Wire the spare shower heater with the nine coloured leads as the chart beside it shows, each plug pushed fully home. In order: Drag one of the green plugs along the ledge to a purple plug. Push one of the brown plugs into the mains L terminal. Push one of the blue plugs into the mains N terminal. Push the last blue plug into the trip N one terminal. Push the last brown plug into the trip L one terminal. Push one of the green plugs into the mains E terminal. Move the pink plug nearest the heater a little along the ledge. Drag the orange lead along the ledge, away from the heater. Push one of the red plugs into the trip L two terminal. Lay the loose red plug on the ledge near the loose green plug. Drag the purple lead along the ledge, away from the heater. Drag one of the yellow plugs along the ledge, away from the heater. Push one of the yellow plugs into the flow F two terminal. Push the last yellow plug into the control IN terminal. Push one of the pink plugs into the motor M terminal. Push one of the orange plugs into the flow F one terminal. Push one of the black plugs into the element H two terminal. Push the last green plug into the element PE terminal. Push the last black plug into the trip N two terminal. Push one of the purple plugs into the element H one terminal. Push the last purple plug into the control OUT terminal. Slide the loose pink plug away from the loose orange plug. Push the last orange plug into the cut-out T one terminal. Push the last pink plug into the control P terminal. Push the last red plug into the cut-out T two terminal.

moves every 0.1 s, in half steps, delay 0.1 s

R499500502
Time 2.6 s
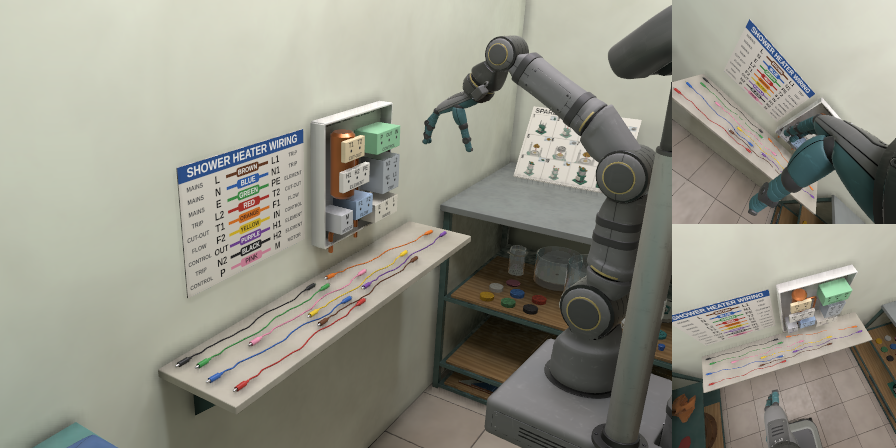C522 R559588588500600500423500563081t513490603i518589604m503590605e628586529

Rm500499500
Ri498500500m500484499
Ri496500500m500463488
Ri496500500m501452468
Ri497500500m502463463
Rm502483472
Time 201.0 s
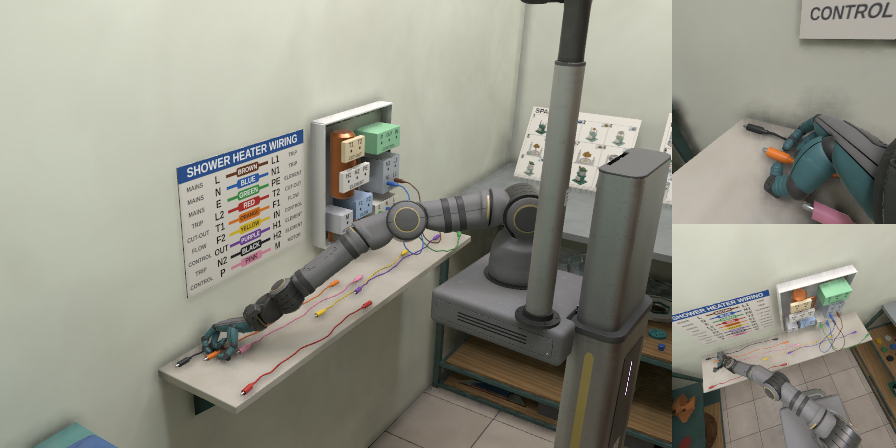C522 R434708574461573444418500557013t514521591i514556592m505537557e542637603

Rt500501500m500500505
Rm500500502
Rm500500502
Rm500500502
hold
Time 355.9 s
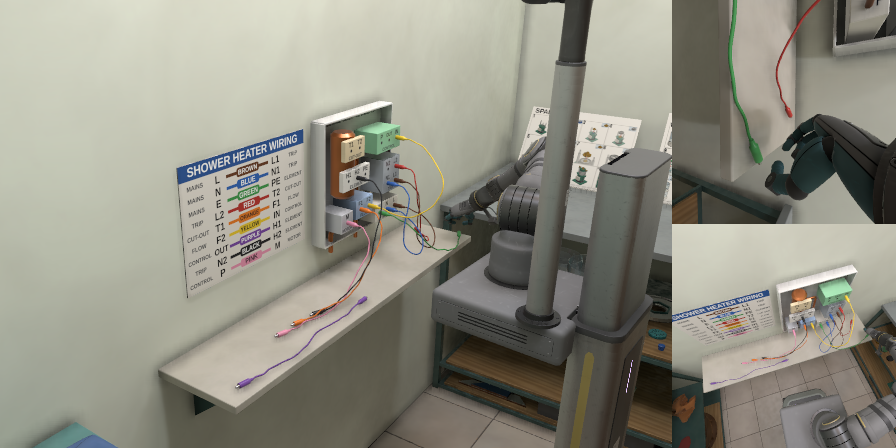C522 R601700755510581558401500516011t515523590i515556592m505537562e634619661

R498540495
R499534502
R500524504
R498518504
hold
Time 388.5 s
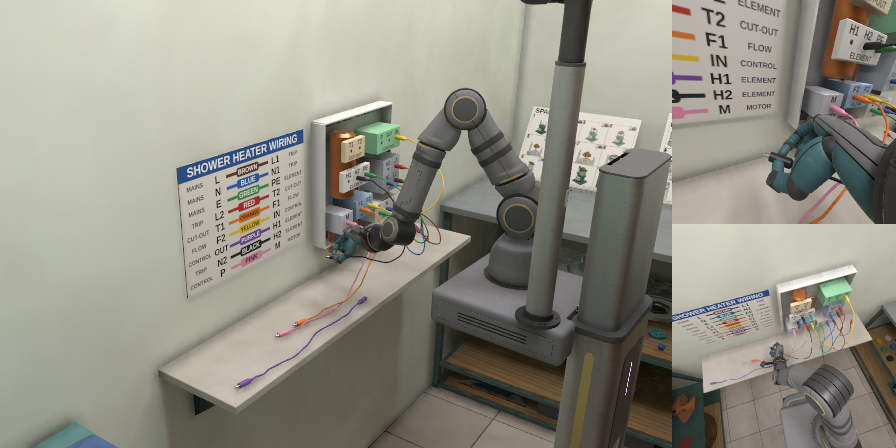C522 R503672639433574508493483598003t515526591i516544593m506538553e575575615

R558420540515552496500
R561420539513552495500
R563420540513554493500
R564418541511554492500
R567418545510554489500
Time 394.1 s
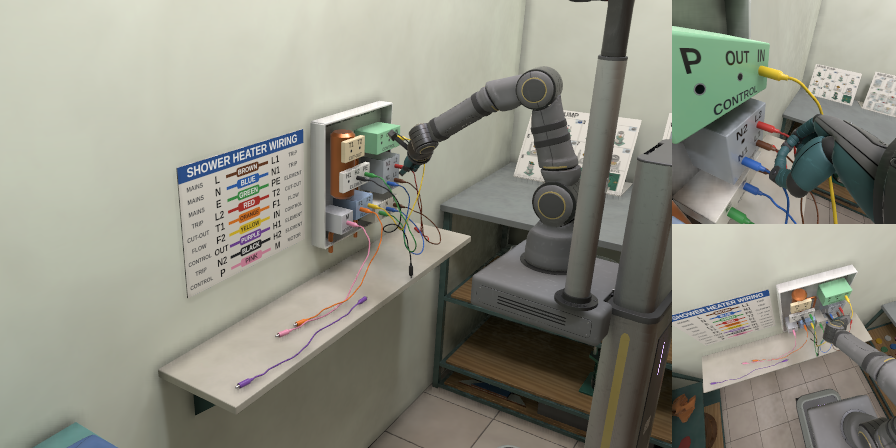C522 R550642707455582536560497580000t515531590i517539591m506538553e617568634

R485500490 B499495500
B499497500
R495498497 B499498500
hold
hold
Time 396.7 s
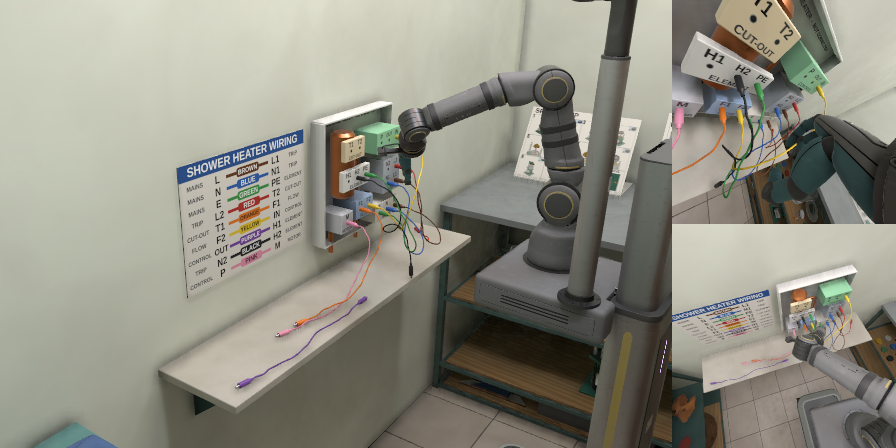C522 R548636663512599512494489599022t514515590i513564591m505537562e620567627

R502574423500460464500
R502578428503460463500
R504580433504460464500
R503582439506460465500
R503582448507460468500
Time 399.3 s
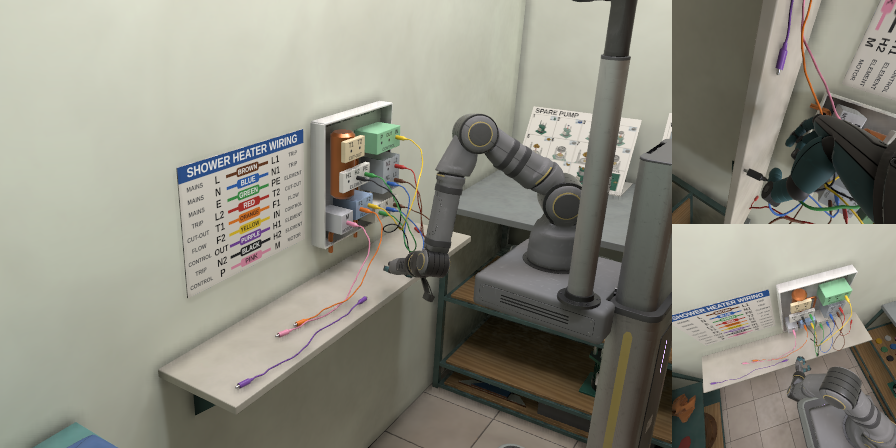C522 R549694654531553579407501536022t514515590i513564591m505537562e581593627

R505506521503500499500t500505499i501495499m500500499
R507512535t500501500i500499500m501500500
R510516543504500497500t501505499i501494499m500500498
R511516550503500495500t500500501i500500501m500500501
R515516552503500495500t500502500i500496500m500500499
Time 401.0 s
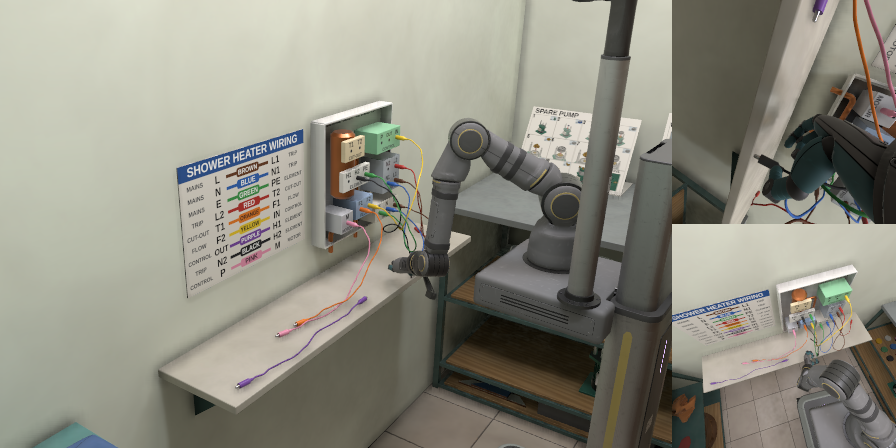C522 R553700672534548581407504536017t514519591i514560591m505537562e579597633

R509508527496500500500t500501500i500498500
R509508527496500500500t500505498i501494498m500500498
R510508525494500499500t500501500i500500501m500499500
R508504520t500504499i500496499m500500499
Rt500499501i499502501m500500501
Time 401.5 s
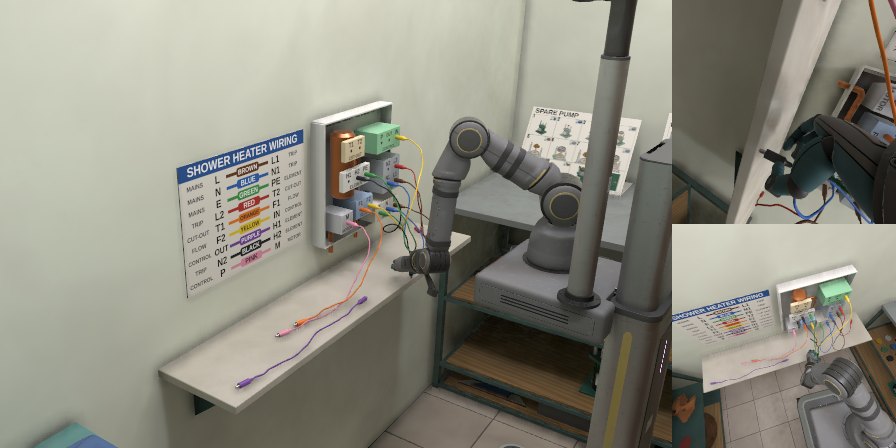C522 R555701677534551579407505536010t514523590i515556591m505536562e580597636

hold
Ri500502501
hold
hold
hold
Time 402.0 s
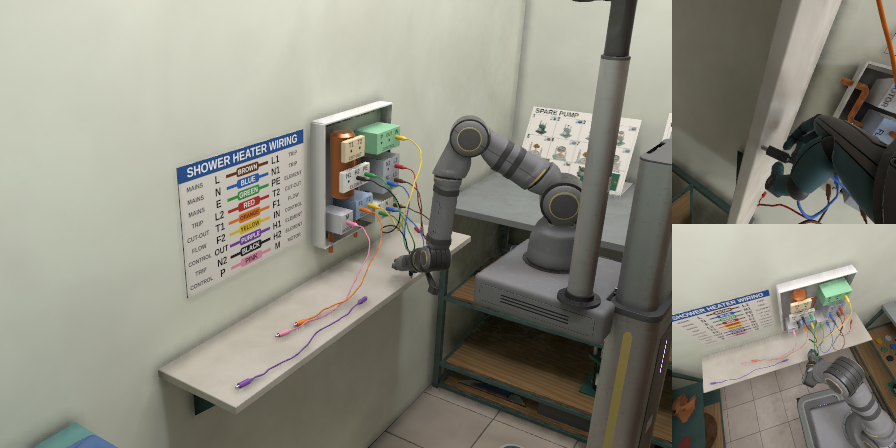C522 R555702678534551579407506536012t514522590i514557592m505537562e580597636

Ri500499500
Rt500505500i500495500
hold
Rt501504500i501495500
Ri501495500
Ri501495500
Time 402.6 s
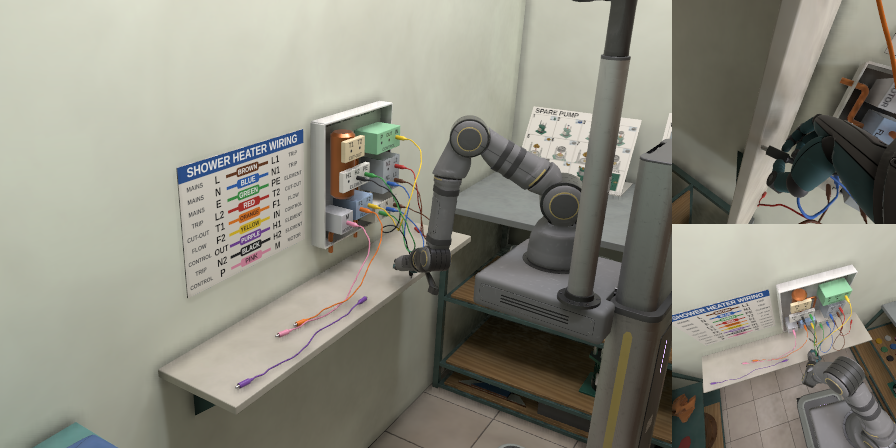C522 R555702678534551579407506536005t514527591i515552592m505537562e580597636

Rt500501500i500495500
Rt500498500i500499500
Rt500503498i500496497m500500499
Rt501508495i502492494m500500497
Rt501512494i502490493
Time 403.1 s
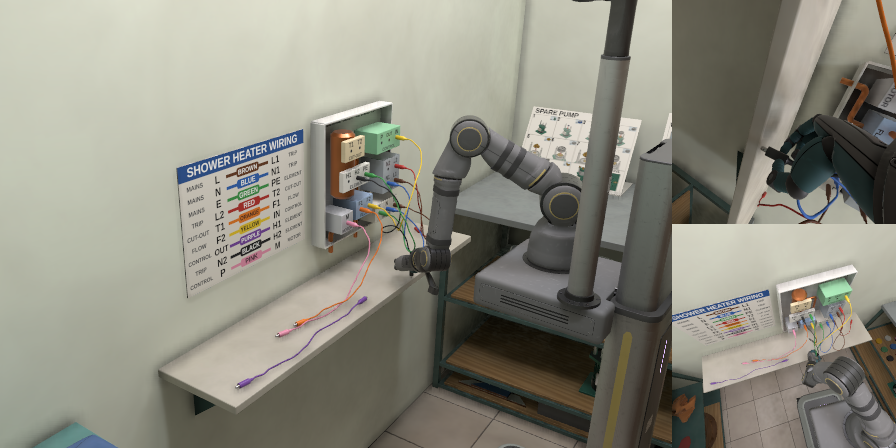C522 R555702678534551579407506536003t515527590i515548591m505536562e580597636

Ri502491495m500500497
Rt501511495i502490495m500500497
hold
Rt501512495i501489495m500500497
Ri502489494
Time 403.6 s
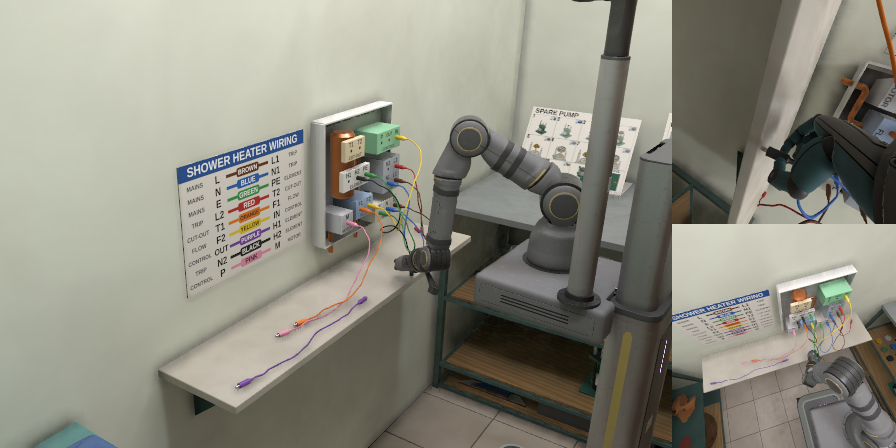C522 R555702678534551579407506536001t515528590i516547591m505537557e580597636

hold
Rm500500498
hold
hold
Rt503513492i501488492m500501499
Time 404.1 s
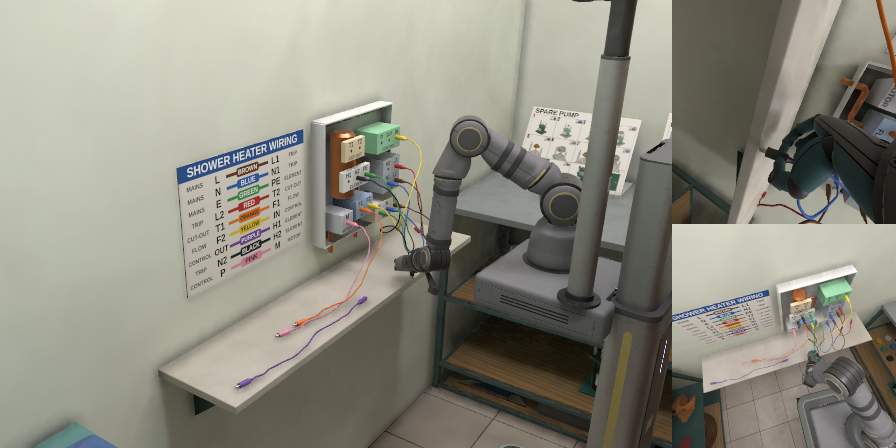C522 R555702678534551579407506536001t514528590i517547592m505537554e580597636

R502498501t503514491i501487491m500501499
R510494494499500502500t503516491i502485491
R521490488498502504500
R538488481497508510500
R553488479493516519500
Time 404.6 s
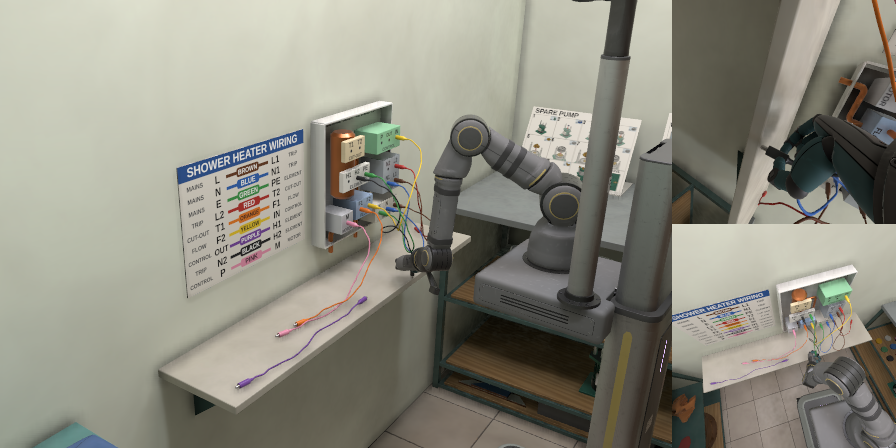C522 R557701676534552578407505537001t515528590i515547592m505538553e581595636

R561488481489524526500
R561486485488530530500
R554482491488534532500
R546478492488536532500
R538472494488538532500
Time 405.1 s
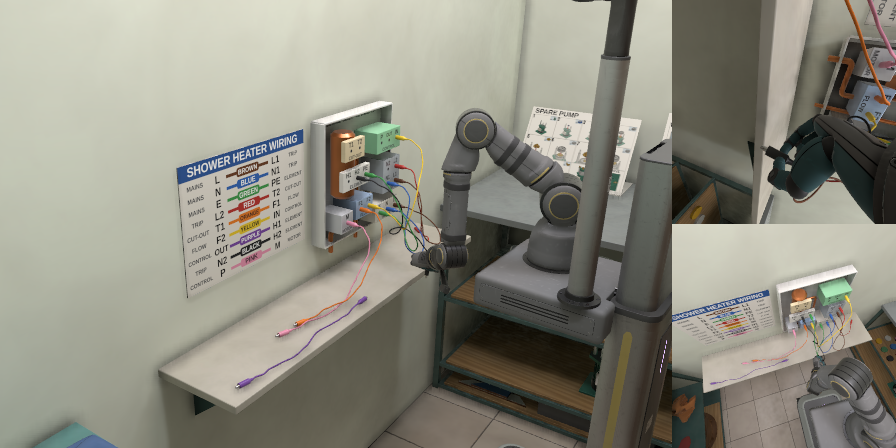C522 R568698673536563569415492552001t515528590i515547592m505538553e584591636

R531466495489538530500
R523458498490540529500
R517450502491540527500
R510444503492542525500
R506436505494544526500
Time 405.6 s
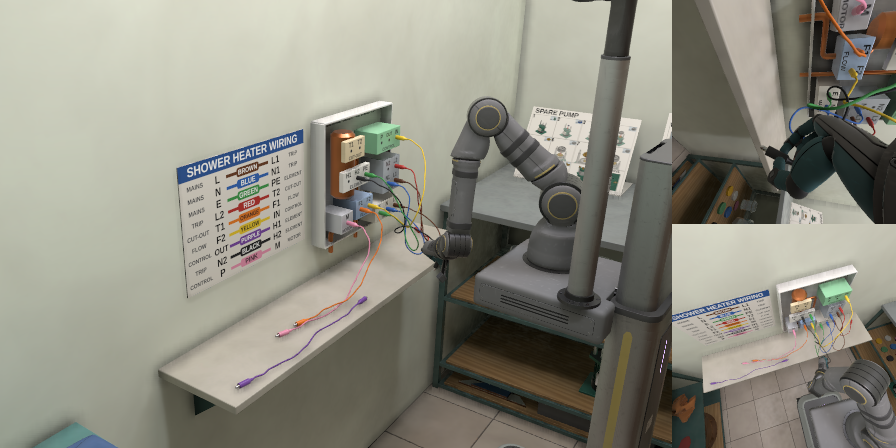C522 R573691671538575554434481573001t515528590i515547592m505538553e592582636

R501430507495544524500
R498426508495544524500
R496420512495542524500
R496418513496542522500
R497424514497538521500
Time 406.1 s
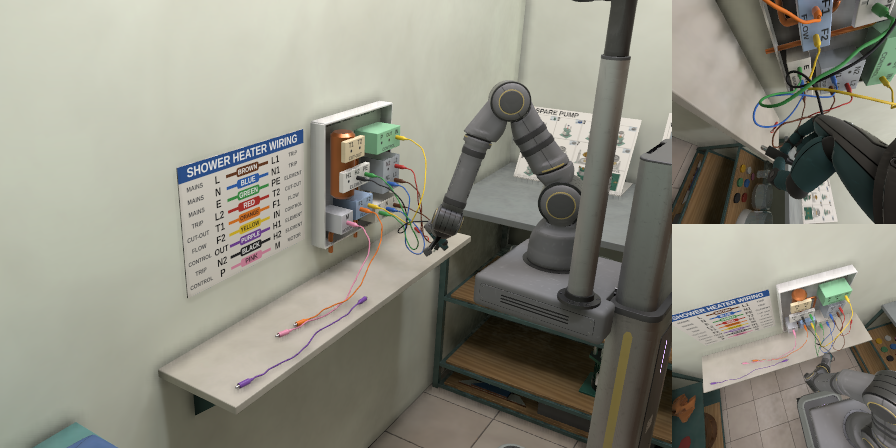C522 R573678672538584540462475589001t515528590i515547592m505538553e605573634

R498434513498530517500
R498456508498520513500
hold
hold
hold
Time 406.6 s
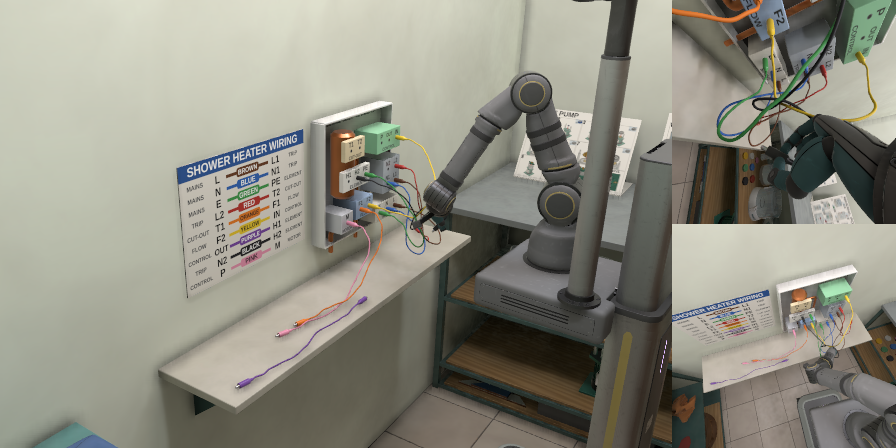C522 R573668673535588532480473594001t515528590i515547592m505538553e611570632

hold
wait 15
R502498501
R511490496501504503500
R519482489500510504500
R526470484500522509500
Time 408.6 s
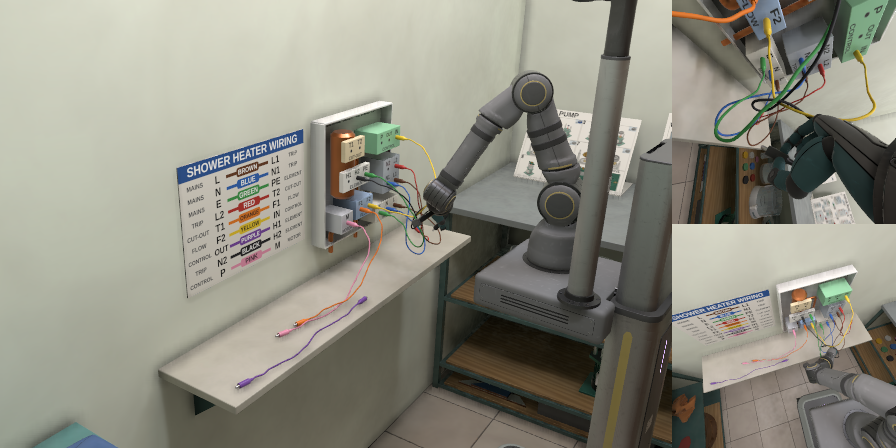C522 R574667673535588532482473595001t515528590i515547592m505538553e613569631

R527462482500532513500
R522454482500538518500
R514448485502542519500
R504440487503542521500
R494432490505540521500
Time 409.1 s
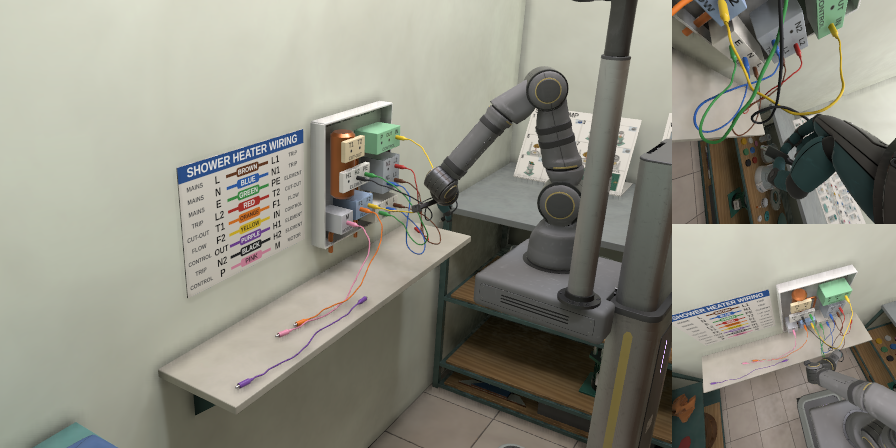C522 R578658669532592524509472596001t515528590i515547592m505538553e619567628

R485434495505534521500
R482442500505526516500
R486462502504516511500
hold
hold
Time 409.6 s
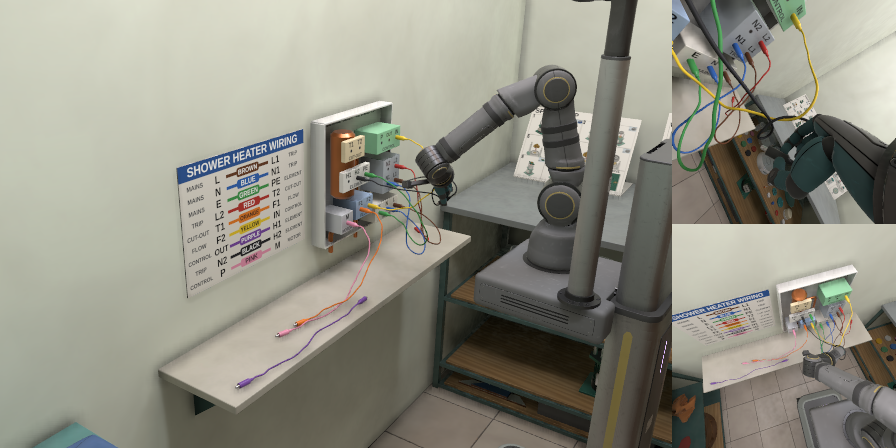C522 R575648668526594522527471592001t515528590i515547592m505538553e622566626

hold
R499498502
hold
R499496502499500502500
R492486503500504504500
R483472507502510510500
R473456514504514515500
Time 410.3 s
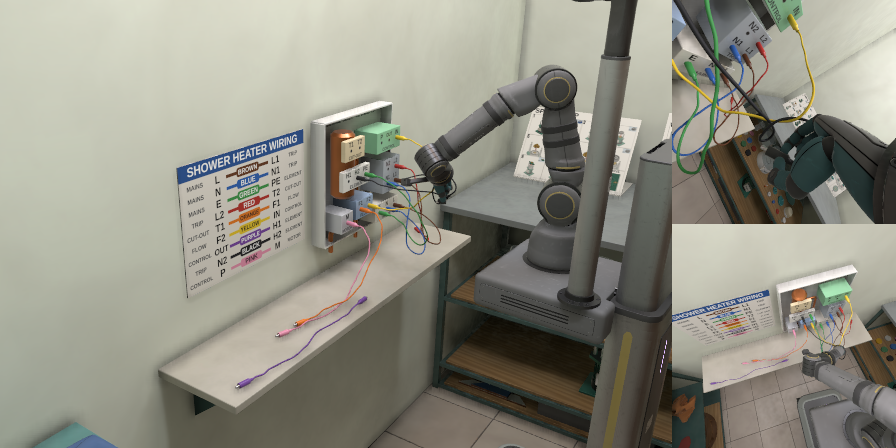C522 R574647668525594522529471591001t515528590i515547592m505538553e622566626

R464448523505516521500
R460446531505514525500
R457450541505514529500
R455458549506512532500
R455466556505510534500
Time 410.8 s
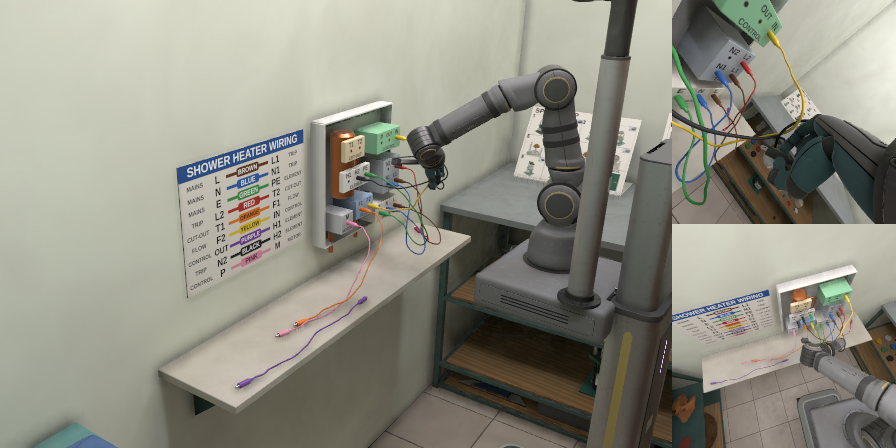C522 R566637673512597523542474587001t515528590i515547592m505538553e622566627

R453474559506506537500
R453482564506504538500
R451492563506504541500
R451500563507504544500
R456512563508504546500
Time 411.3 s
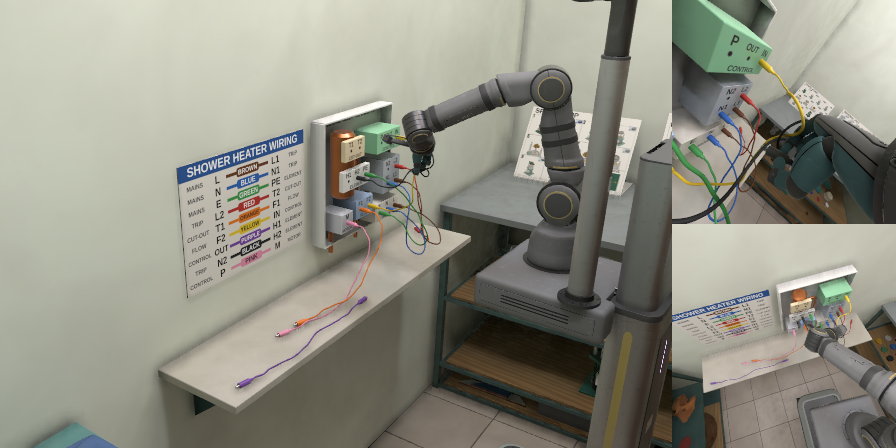C522 R556633685489596527552483584001t515528590i515547592m505538553e621567629

R464520565508502546500
R476528566509502545500
R490532571506502541500
R500536572507502535500
R505538572504502529500
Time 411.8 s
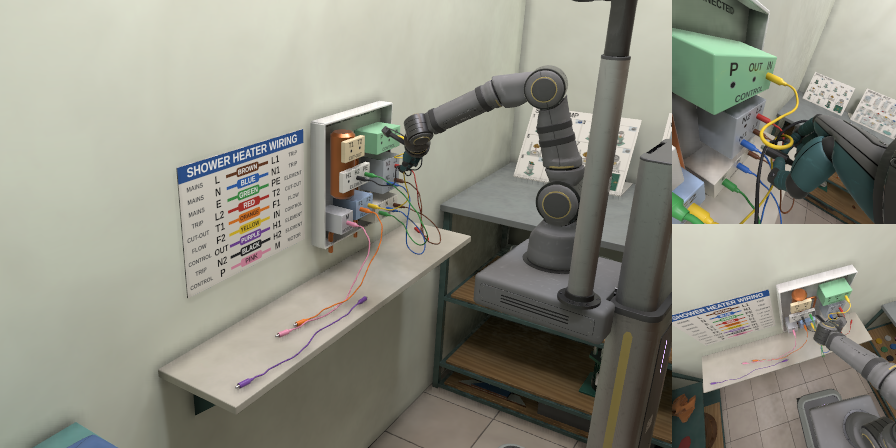C522 R549637698463587532557494582001t515528590i515547592m505538553e620567632

R500536563503502521500
R495530551502500514500
R492520534
R496510518502500505500
hold
